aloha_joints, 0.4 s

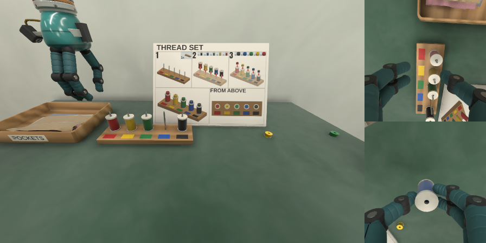R joints 51 90 -49 111 91 -79 -128, 390 -401 117, 1 1 -100, -96 30 -1, 23, tips 0 -20 145, 12 19 146, -12 21 146. L joints 98 68 -91 96 -78 76 49, 488 252 162, 1 -1 -100, 100 4 1, 44, tips 0 31 146, 12 -30 146, -12 -30 147. Torso joints 482. Base. Head 3 32. Camera 197 5 258, 85 5 -53, 5 -100 0
[1.713, 1.183, -1.588, 1.683, -1.367, 1.324, 0.859, 0.35, 0.000, 0.031, 0.146, 0.012, -0.030, 0.146, -0.012, -0.030, 0.147, 0.885, 1.578, -0.849, 1.943, 1.586, -1.381, -2.236, 0.18, 0.000, -0.020, 0.145, 0.012, 0.019, 0.146, -0.012, 0.021, 0.146, 0.482, 0.000, 0.000, 0.000, 0.054, 0.560]

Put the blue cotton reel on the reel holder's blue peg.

[1.713, 1.183, -1.587, 1.684, -1.367, 1.324, 0.859, 0.35, 0.000, 0.032, 0.146, 0.012, -0.031, 0.146, -0.012, -0.031, 0.147, 1.073, 1.352, -0.894, 1.945, 1.531, -1.544, -2.091, 0.06, 0.000, -0.008, 0.141, 0.012, 0.010, 0.143, -0.012, 0.011, 0.143, 0.482, 0.000, 0.000, 0.000, 0.054, 0.560]
